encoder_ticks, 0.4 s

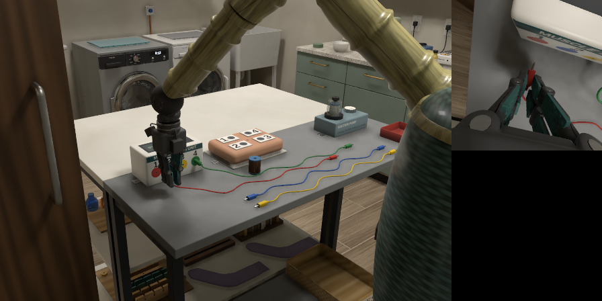R joints 139 -13 2 95 12 -43 23, 787 -85 914, 0 0 -100, -37 -93 0, 11. Torso joints 570. Base. Camera 82 774 1478, 48 -78 -40, -85 -52 0
3624,1897,2073,3131,2188,1562,2314,11,570,0,0,2048

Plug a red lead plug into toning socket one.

3624,1898,2073,3131,2187,1562,2314,0,571,0,0,2048
